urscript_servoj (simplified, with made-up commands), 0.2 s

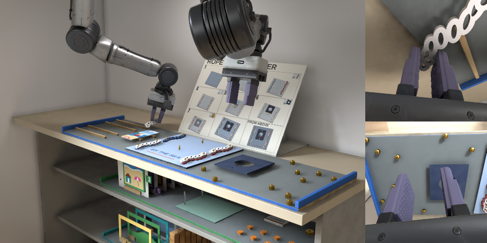R joints -39 33 -10 140 24 -107 22, 106 -282 217, -26 -5 -97, -17 99 0, 36. L joints 10 35 -50 86 24 -84 91, 335 304 43, -11 27 -96, -74 61 26, 18. Torso joints 685. Base. Camera -747 -977 415, 67 71 -22, 72 -69 0
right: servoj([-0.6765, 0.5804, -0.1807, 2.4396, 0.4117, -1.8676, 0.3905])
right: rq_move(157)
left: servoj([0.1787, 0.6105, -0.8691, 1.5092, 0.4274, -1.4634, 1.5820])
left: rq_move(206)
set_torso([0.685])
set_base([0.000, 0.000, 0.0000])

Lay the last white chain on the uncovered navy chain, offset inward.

right: servoj([-0.6770, 0.5812, -0.1797, 2.4390, 0.4119, -1.8669, 0.3901])
left: servoj([0.1748, 0.6058, -0.9147, 1.5988, 0.4171, -1.4718, 1.5696])
left: rq_move(255)
set_base([0.000, 0.000, 0.0002])
